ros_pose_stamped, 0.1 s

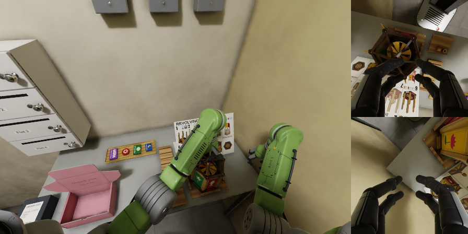R 461 -410 224, 12 -6 -99, 49 87 0, 26, tips 18 -21 147, 18 21 147, -18 20 146, -18 -21 146. L 457 -134 271, 1 -3 -100, -42 91 -3, 22, tips 18 19 147, 18 -19 146, -18 -19 147, -18 19 147. Base. Camera 117 -1 841, 74 2 -67, 2 -100 0
right_pose: {position: {x: 0.4607, y: -0.4102, z: 0.2240}, orientation: {x: 0.251, y: 0.966, z: -0.015, w: 0.066}}
right_gripper: {position: 0.0256}
right_thumb: {thumb_x: 0.0184, thumb_y: -0.0208, thumb_z: 0.1466}
right_index: {index_x: 0.0184, index_y: 0.0208, index_z: 0.1467}
right_middle: {middle_x: -0.0184, middle_y: 0.0205, middle_z: 0.1462}
right_ring: {ring_x: -0.0184, ring_y: -0.0205, ring_z: 0.1462}
left_pose: {position: {x: 0.4571, y: -0.1335, z: 0.2713}, orientation: {x: 0.216, y: -0.976, z: 0.017, w: 0.001}}
left_gripper: {position: 0.0222}
left_thumb: {thumb_x: 0.0183, thumb_y: 0.0190, thumb_z: 0.1469}
left_index: {index_x: 0.0184, index_y: -0.0192, index_z: 0.1465}
left_middle: {middle_x: -0.0184, middle_y: -0.0191, middle_z: 0.1466}
left_ring: {ring_x: -0.0184, ring_y: 0.0195, ring_z: 0.1469}
base: {forward: 0.0000, left: 0.0000, turn_left: 0.000}

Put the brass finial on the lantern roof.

right_pose: {position: {x: 0.4607, y: -0.4100, z: 0.2243}, orientation: {x: 0.251, y: 0.966, z: -0.016, w: 0.066}}
right_thumb: {thumb_x: 0.0184, thumb_y: -0.0210, thumb_z: 0.1465}
right_index: {index_x: 0.0184, index_y: 0.0204, index_z: 0.1467}
right_middle: {middle_x: -0.0184, middle_y: 0.0201, middle_z: 0.1461}
right_ring: {ring_x: -0.0184, ring_y: -0.0201, ring_z: 0.1461}
left_pose: {position: {x: 0.4422, y: -0.1030, z: 0.2628}, orientation: {x: 0.089, y: -0.996, z: 0.009, w: 0.007}}
left_gripper: {position: 0.0221}
left_thumb: {thumb_x: 0.0182, thumb_y: 0.0193, thumb_z: 0.1468}
left_index: {index_x: 0.0184, index_y: -0.0195, index_z: 0.1461}
left_middle: {middle_x: -0.0184, middle_y: -0.0193, middle_z: 0.1461}
left_ring: {ring_x: -0.0184, ring_y: 0.0190, ring_z: 0.1470}
base: {forward: 0.0001, left: 0.0000, turn_left: 0.000}
